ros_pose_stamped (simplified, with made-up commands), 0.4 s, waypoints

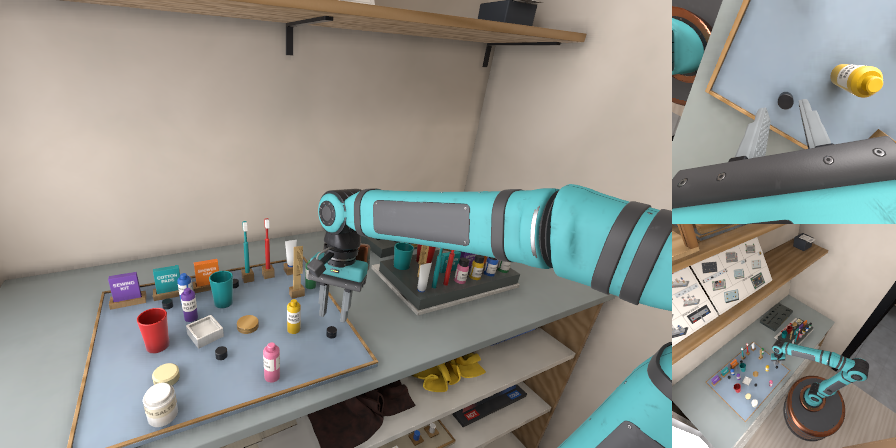R 448 129 71, -10 10 -99, 70 71 0, 36. Camera -88 405 557, 81 -41 -42, -43 -90 5
pose: {position: {x: 0.4478, y: 0.1292, z: 0.0710}, orientation: {x: -0.380, y: -0.922, z: -0.027, w: 0.065}}
gripper: {position: 0.0361}

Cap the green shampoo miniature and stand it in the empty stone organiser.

pose: {position: {x: 0.4478, y: 0.1298, z: 0.0263}, orientation: {x: -0.380, y: -0.922, z: -0.026, w: 0.065}}
